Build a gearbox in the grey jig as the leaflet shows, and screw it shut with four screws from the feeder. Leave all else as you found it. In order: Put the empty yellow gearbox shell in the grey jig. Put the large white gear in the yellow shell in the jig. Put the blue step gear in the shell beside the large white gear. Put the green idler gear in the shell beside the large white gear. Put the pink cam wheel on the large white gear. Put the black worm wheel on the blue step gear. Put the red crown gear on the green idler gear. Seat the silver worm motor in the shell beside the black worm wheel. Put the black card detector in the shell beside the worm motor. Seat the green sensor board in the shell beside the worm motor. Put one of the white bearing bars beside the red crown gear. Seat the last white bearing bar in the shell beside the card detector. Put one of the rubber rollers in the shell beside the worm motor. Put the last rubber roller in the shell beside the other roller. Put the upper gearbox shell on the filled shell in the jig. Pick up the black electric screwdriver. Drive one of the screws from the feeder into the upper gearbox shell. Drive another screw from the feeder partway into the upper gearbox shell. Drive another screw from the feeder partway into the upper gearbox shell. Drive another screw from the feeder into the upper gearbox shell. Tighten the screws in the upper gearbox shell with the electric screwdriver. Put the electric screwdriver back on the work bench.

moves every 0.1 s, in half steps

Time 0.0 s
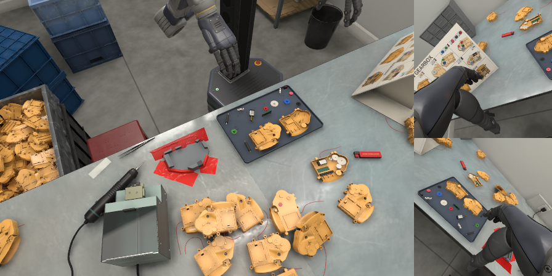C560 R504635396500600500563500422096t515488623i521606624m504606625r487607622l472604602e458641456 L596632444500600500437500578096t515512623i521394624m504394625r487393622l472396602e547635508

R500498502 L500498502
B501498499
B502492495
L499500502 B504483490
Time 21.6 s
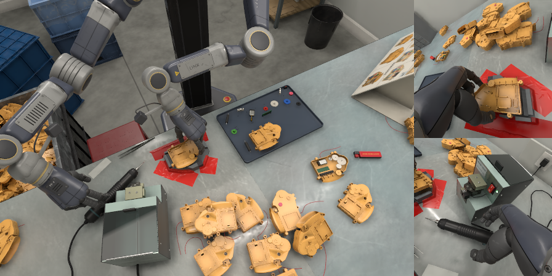C560 R414665306512595528574510433060t515510624i523584625m506585625r490540566l479539560e394630381 L478674344496600495417500556039t515490624i515417625m506455563r490457556l478459551e526626399

hold
L500506502
L501512504
L501514504
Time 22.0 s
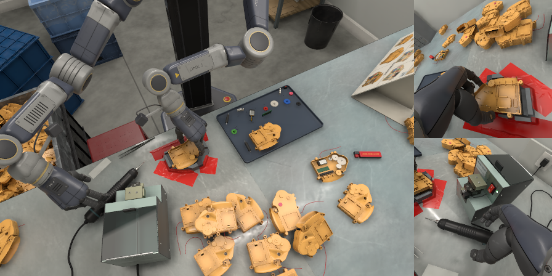C560 R414665306512595528574510433060t515510624i523584625m506585625r490540566l479539560e394630381 L478676344496600495417500556039t515490624i515417625m506455563r490457556l478459551e526627399

L502512501
L502512501
L500512502
hold
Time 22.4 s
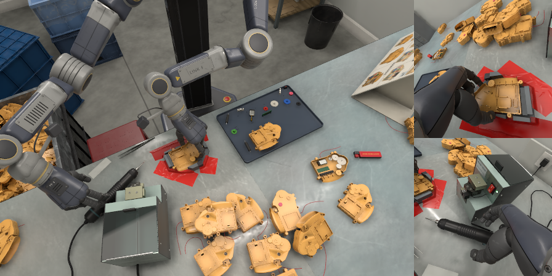C560 R414665306512595528574510433060t515510624i523584625m506585625r490540566l479539560e394630381 L478679343496600495417500556039t515490624i515417625m506455563r490457556l478459551e526628400

L501500504t500486499i501513499
Lt500495500i500505500
Lt500501500i500499500
Lt500502500i500498500
Lt500503500i500497500
Lt500503500
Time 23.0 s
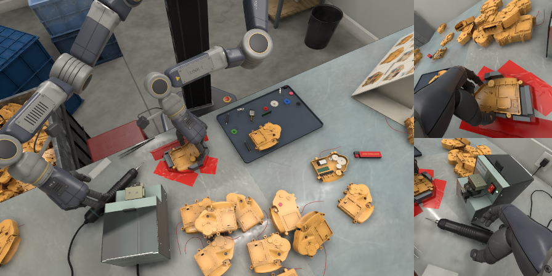C560 R414665306512595528574510433060t515510624i523584625m506585625r490540566l479539560e394630381 L478679344496600495417500556044t514493625i515413626m506455563r490457556l478459551e526628400

Li500498500
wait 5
L502492501
L502482501
L500472502m500500502r500501501l500501501
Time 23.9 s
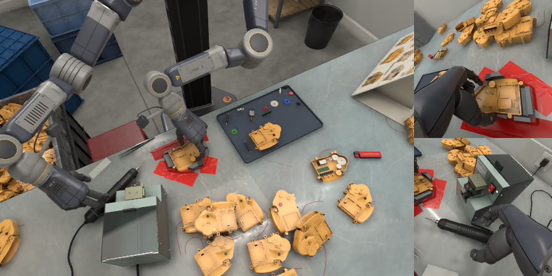C560 R414665306512595528574510433060t515510624i523584625m506585625r490540566l479539560e394630381 L478677344496600495417500556046t514494625i515412625m506455563r490457556l478459551e526628400

L500466502m500501506r500501502l501502503
L501468504r500502506l500502505
L501474504m500500506r500501504
Lm500500506r500501507l500500502
